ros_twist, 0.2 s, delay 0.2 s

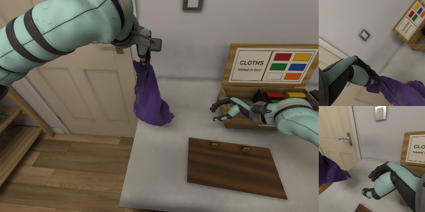R 503 -149 172, -3 74 -67, 100 3 0, 30, tips 13 18 104, 17 61 105, 4 61 105. L 517 77 357, 20 -3 -98, -97 15 -21, 0, tips 11 -33 105, 18 -39 104, 3 -40 106. Base. Head 5 38. Camera 158 7 564, 68 7 -73, 9 -100 -1

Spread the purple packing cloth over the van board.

right_twist: {linear: {x: 0.000, y: 0.000, z: 0.000}, angular: {x: 0.00, y: 0.00, z: 0.00}}
right_gripper: {position: 0.030}
right_thumb: {thumb_x: 0.000, thumb_y: 0.000, thumb_z: 0.000}
right_index: {index_x: 0.000, index_y: 0.000, index_z: 0.000}
right_middle: {middle_x: 0.000, middle_y: 0.000, middle_z: 0.000}
left_twist: {linear: {x: 0.000, y: 0.000, z: 0.000}, angular: {x: 0.00, y: 0.00, z: 0.00}}
left_gripper: {position: 0.000}
left_thumb: {thumb_x: 0.000, thumb_y: 0.000, thumb_z: 0.000}
left_index: {index_x: 0.000, index_y: 0.000, index_z: 0.000}
left_middle: {middle_x: 0.000, middle_y: 0.000, middle_z: 0.000}
cmd_vel: {linear: {x: 0.000, y: 0.000}, angular: {z: 0.00}}
head: {pan: 0.00, tilt: 0.00}
